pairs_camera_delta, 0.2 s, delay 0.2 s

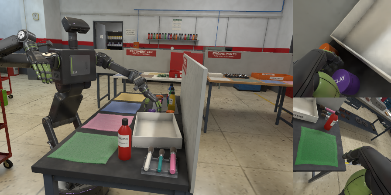R -506 -91 973, -4 97 26, 78 19 -59, 96, tips 15 -12 123, 21 106 124, 4 106 125, -13 107 122, -28 104 102. L 36 95 1351, -3 97 25, -94 -12 33, 74, tips 15 -2 125, 21 -91 125, 4 -91 125, -12 -91 122, -28 -91 108. Base. Camera 481, 4 -97 -25

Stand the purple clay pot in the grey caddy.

R: position x=+0 y=+0 z=+0 rotation rx=-0.1 ry=+0.0 rz=+0.0 | L: position x=+1 y=+0 z=+1 grip=-8 thumb thumb_x=+0 thumb_y=-3 thumb_z=+0 index index_x=+0 index_y=+5 index_z=+0 middle middle_x=+0 middle_y=+5 middle_z=+0 ring ring_x=+0 ring_y=+5 ring_z=+0 little little_x=+0 little_y=+6 little_z=+1 | base forward=+0 left=+0 turn_left=+0.0
